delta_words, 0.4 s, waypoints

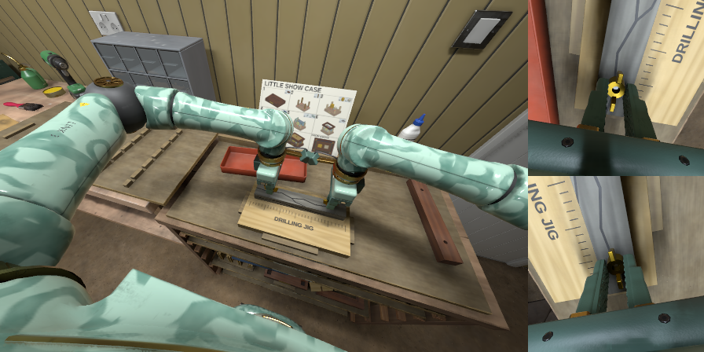R 192 434 268, 0 100 0, 28 0 96, 18. L 21 432 319, 1 100 0, -29 0 -96, 18. Base. Head 17 50. Camera 524, 0 77 64, 100 0 0

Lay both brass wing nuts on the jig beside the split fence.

R left 1 up 3 near 1 tipaway 0 close 18 L left 1 up 2 near 1 tipaway 0 close 18 B500500500
